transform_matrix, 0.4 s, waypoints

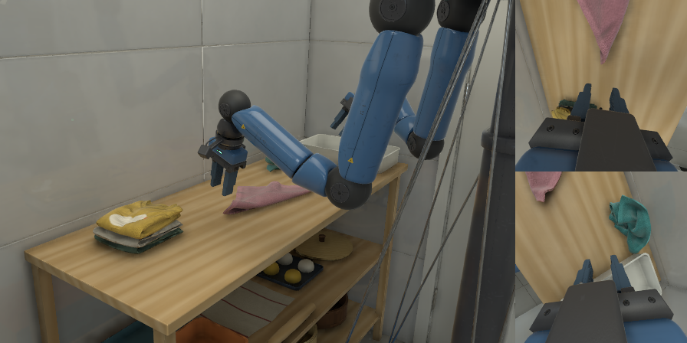R 463 -373 155, 48 27 -83, 87 -26 42, 35. L 497 216 108, 26 -11 -96, -95 17 -27, 36. Base. Camera -243 1119 526, 54 -78 -31, -82 -58 2
right matrix: 0.104 0.870 0.482 0.463 0.929 -0.258 0.267 -0.373 0.356 0.420 -0.835 0.155; gripper: 0.035
left matrix: -0.190 -0.947 0.259 0.497 -0.980 0.168 -0.105 0.216 0.056 -0.274 -0.960 0.108; gripper: 0.036
base: 0.000 0.000 0.000

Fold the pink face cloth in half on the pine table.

right matrix: -0.005 0.919 0.395 0.480 0.962 -0.104 0.254 -0.291 0.274 0.381 -0.883 0.146
left matrix: -0.172 -0.955 0.242 0.497 -0.971 0.123 -0.207 0.215 0.168 -0.270 -0.948 0.103
